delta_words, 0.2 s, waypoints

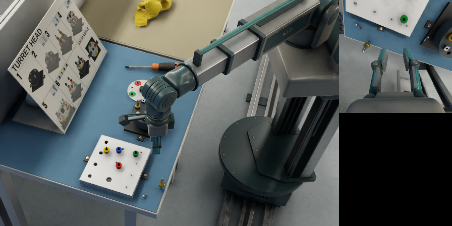R 37 1154 812, 0 100 1, -12 -1 99, 34. Camera 2065, 5 78 63, 100 -7 0

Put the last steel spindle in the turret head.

R right 17 down 9 near 63 tipaway 0
